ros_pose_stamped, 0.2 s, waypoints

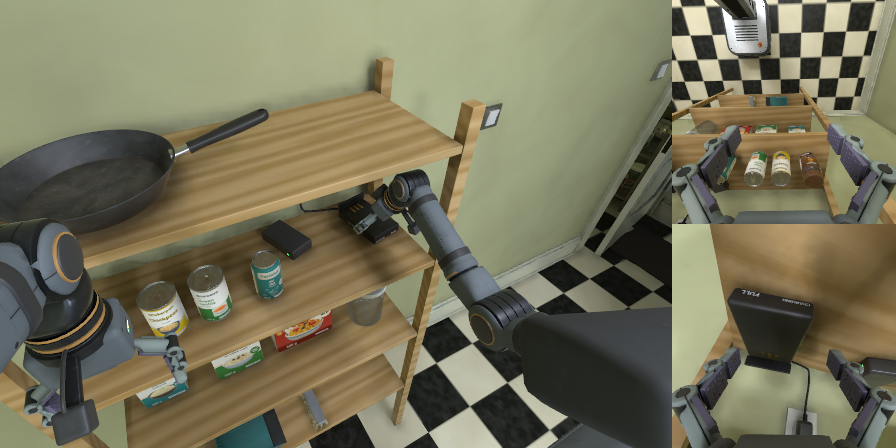R 765 -234 59, 58 4 -81, -28 95 -15, 106. L 403 338 272, 0 0 -100, 0 100 0, 106. Camera 115 210 709, 67 -35 -65, -46 -89 -1
right_pose: {position: {x: 0.7646, y: -0.2342, z: 0.0591}, orientation: {x: -0.159, y: 0.939, z: -0.030, w: 0.303}}
right_gripper: {position: 0.1059}
left_pose: {position: {x: 0.4025, y: 0.3381, z: 0.2716}, orientation: {x: 0.000, y: -1.000, z: 0.000, w: 0.000}}
left_gripper: {position: 0.1060}

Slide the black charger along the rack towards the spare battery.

right_pose: {position: {x: 0.7875, y: -0.2480, z: 0.0519}, orientation: {x: -0.083, y: 0.951, z: 0.011, w: 0.299}}
left_pose: {position: {x: 0.4022, y: 0.3381, z: 0.2717}, orientation: {x: 0.000, y: -1.000, z: 0.000, w: 0.000}}
